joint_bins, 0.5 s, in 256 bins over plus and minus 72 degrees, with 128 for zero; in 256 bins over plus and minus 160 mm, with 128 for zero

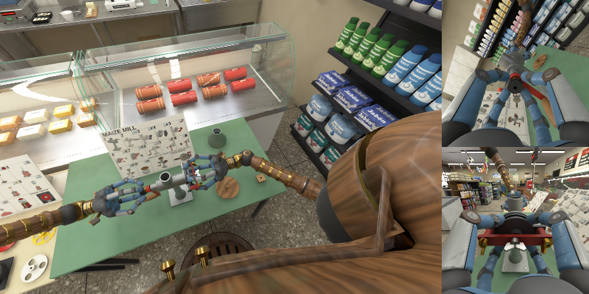R joints 91 38 -124 105 127 -55 36, 458 -3 190, 0 100 0, 71 0 -71, 72, tips 0 -45 178, 46 0 178, 0 47 178, -46 0 178. L joints 68 80 -147 95 14 65 106, 457 218 189, 0 -100 0, -98 0 -20, 41, tips 0 30 179, 30 0 179, 0 -30 179, -30 0 179. Torso joints 468. Base. Camera 102 -23 901, 53 -19 -82, -34 -94 0

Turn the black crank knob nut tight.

128 128 128 128 128 128 128 75 128 128 128 128 128 128 128 128 128 128 128 128 128 128 128 128 128 128 195 20 128 122 128 122 128 128 128 135 128 134 128 128 128 128 128 128
